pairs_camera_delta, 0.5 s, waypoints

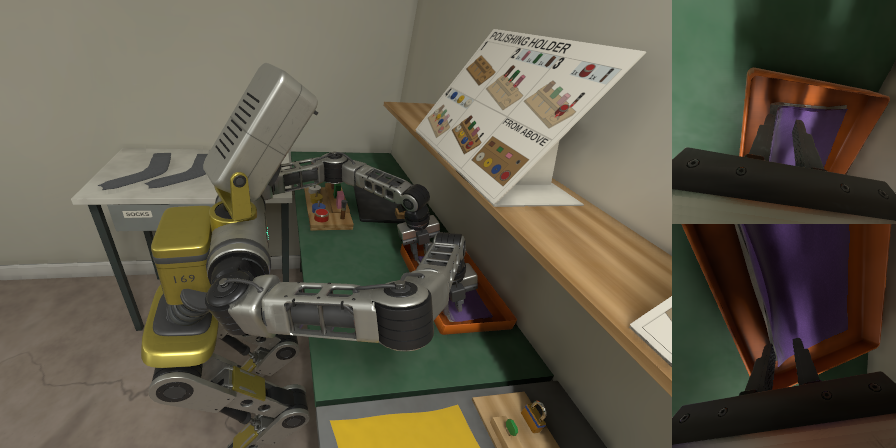R 296 214 854, 23 78 58, 96 -27 -1, 24. L 262 94 1032, 22 79 57, 96 -26 -1, 24. Base. Camera 661, 8 -83 -55

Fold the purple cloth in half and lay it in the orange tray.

R: position x=-7 y=-41 z=-29 rotation rx=+0.0 ry=+0.5 rz=-0.7 | L: position x=-6 y=-41 z=-29 rotation rx=+0.0 ry=+0.6 rz=-0.9 | base forward=+0 left=+0 turn_left=+0.0
